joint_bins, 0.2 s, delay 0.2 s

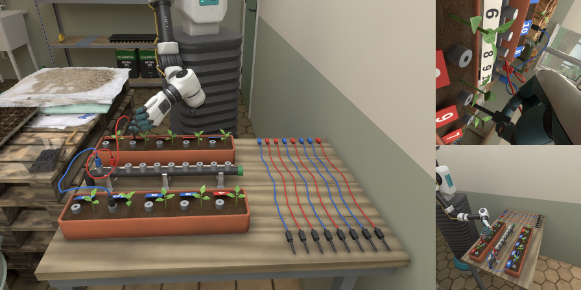R joints 13 3 79 -61 -77 -1, 434 -424 140, -40 -82 -40, 92 -37 -16, 1, tips 16 35 124, 16 57 125, 6 45 63, -11 44 55, -22 42 51. Torso joints 439. Base. Camera 1287 -525 586, -77 36 -53, 42 91 1

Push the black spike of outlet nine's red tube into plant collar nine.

126 128 122 120 133 139 0 128 128 128 128 128 128 128 128 128 128 128 128 128 128 128 128 128 128 128
